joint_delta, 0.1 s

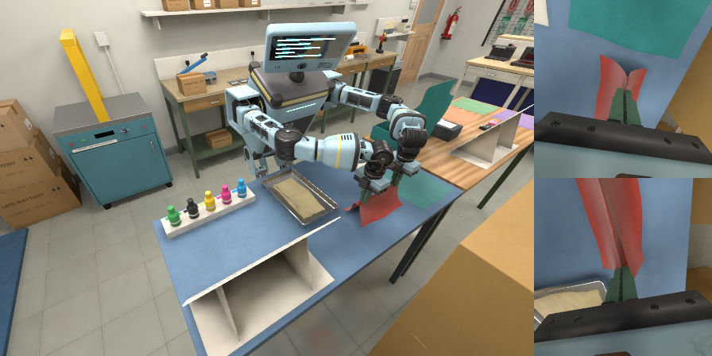R joints 115 4 -85 52 86 -93 -42, 624 -41 101, -1 0 -100, 100 0 -1, 2. L joints 116 20 -87 65 -92 92 -45, 626 142 103, 1 0 -100, 100 1 1, 2. Torso joints 410. Base. Camera 988 -702 740, -66 41 -63, 53 85 -1

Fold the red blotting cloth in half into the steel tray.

R526498489495526491498501 L517498507496509519498501 B500500500
